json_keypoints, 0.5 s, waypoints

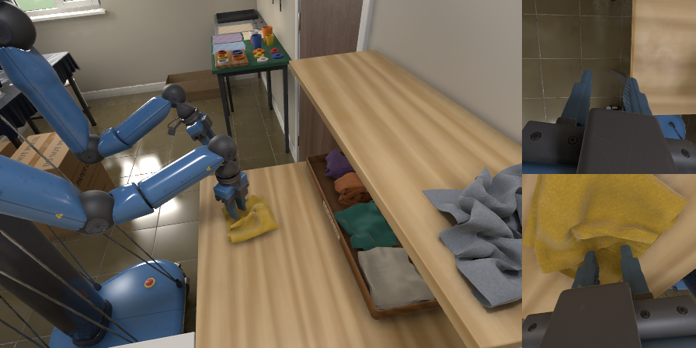R 549 -3 35, 3 -3 -100, -67 -74 0, 30. L 493 276 90, 41 -6 -91, -16 -99 0, 40. Base. Camera 590 -596 668, 5 76 -65, 99 -13 -8
{"right": {"points": [544.8, 1.1, 154.5, 565.5, 15.7, 34.6, 532.1, -21.3, 34.7]}, "left": {"points": [443.4, 284.1, 199.0, 488.4, 246.8, 89.9, 497.9, 306.0, 90.1]}, "base": [0.0, 0.0, 0.000]}

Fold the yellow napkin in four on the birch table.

{"right": {"points": [535.8, -19.4, 167.1, 544.5, 5.4, 47.1, 535.8, -46.7, 47.3]}, "left": {"points": [443.6, 283.9, 198.9, 488.5, 246.6, 89.8, 498.1, 305.9, 90.0]}, "base": [-0.1, 0.0, 0.000]}
